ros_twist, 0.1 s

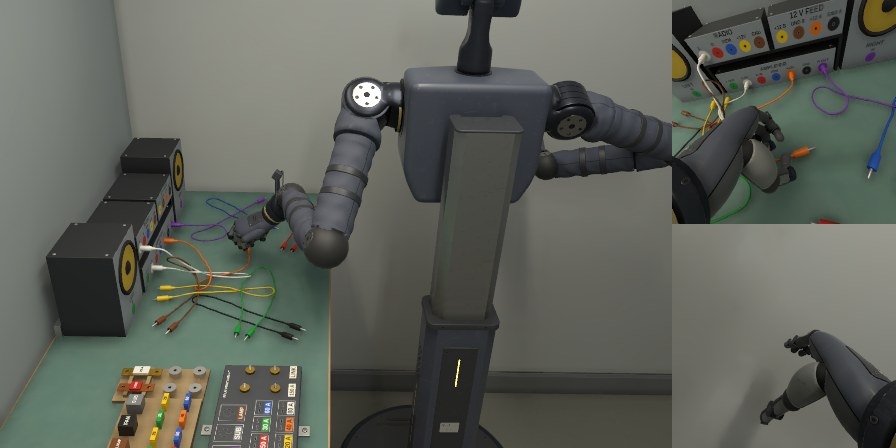R 448 -254 203, 71 0 -71, 71 0 71, 96, tips 15 -12 123, 21 106 124, 4 106 125, -13 107 122, -28 104 102. L 205 516 42, 39 10 -91, 23 -97 0, 10, tips 17 -29 106, 17 -65 108, 6 -43 74, -10 -40 66, -21 -39 60. Base. Camera -1297 324 929, 88 -3 -48, -2 -100 2

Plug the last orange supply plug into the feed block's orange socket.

right_twist: {linear: {x: 0.000, y: 0.000, z: 0.000}, angular: {x: 0.00, y: 0.00, z: 0.00}}
right_gripper: {position: 0.096}
right_thumb: {thumb_x: 0.000, thumb_y: 0.000, thumb_z: 0.000}
right_index: {index_x: 0.000, index_y: 0.000, index_z: 0.000}
right_middle: {middle_x: 0.000, middle_y: 0.000, middle_z: 0.000}
right_ring: {ring_x: 0.000, ring_y: 0.000, ring_z: 0.000}
right_little: {little_x: 0.000, little_y: 0.000, little_z: 0.000}
left_twist: {linear: {x: 0.041, y: 0.005, z: -0.060}, angular: {x: 0.00, y: 0.00, z: -0.10}}
left_gripper: {position: 0.010}
left_thumb: {thumb_x: 0.000, thumb_y: 0.000, thumb_z: 0.000}
left_index: {index_x: 0.000, index_y: 0.000, index_z: 0.000}
left_middle: {middle_x: 0.000, middle_y: 0.000, middle_z: 0.000}
left_ring: {ring_x: 0.000, ring_y: 0.000, ring_z: 0.000}
left_little: {little_x: 0.000, little_y: 0.000, little_z: 0.000}
cmd_vel: {linear: {x: 0.000, y: 0.000}, angular: {z: 0.00}}
